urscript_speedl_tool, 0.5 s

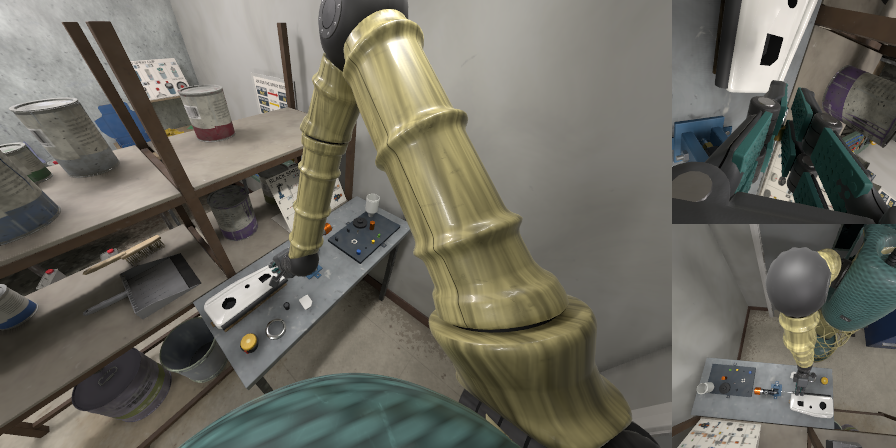R -204 634 490, -50 72 48, -52 -69 50, 8. Base. Head -19 42. Camera 801, 0 67 74, 100 0 0

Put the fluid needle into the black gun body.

speedl(in_tool([-0.018, 0.008, 0.008, -0.01, 0.00, -0.01]), a=5)
rq_move(255)
set_base([0.000, 0.000, 0.000])
set_head([0.00, 0.00])
